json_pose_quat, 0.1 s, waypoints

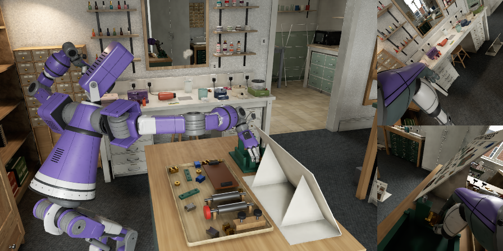R 441 -678 926, 17 -19 -97, -75 -66 0, 26, tips 15 32 124, 16 65 125, 4 80 117, -12 74 110. L 402 380 1205, 0 0 -100, -94 -34 0, 96, tips 15 12 123, 21 -106 124, 4 -106 125, -13 -107 122. Base. Camera -744 -1022 1580, 79 48 -37, 51 -86 -2
{"right": {"position": [0.441, -0.678, 0.926], "rotation": [0.053, 0.903, -0.409, 0.120], "gripper": 0.026, "thumb": [0.015, 0.032, 0.124], "index": [0.016, 0.065, 0.125], "middle": [0.004, 0.080, 0.117], "ring": [-0.012, 0.074, 0.110]}, "left": {"position": [0.402, 0.380, 1.205], "rotation": [0.001, 0.819, -0.574, -0.001], "gripper": 0.096, "thumb": [0.015, 0.012, 0.123], "index": [0.021, -0.106, 0.124], "middle": [0.004, -0.106, 0.125], "ring": [-0.013, -0.107, 0.122]}, "base": [0.000, 0.000, 0.000]}

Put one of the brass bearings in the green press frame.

{"right": {"position": [0.441, -0.678, 0.916], "gripper": 0.010, "thumb": [0.021, 0.071, 0.103], "index": [0.024, 0.025, 0.103], "middle": [0.005, 0.080, 0.116]}, "left": {"position": [0.403, 0.380, 1.205], "rotation": [0.001, 0.816, -0.578, 0.000]}, "base": [0.000, 0.000, 0.001]}
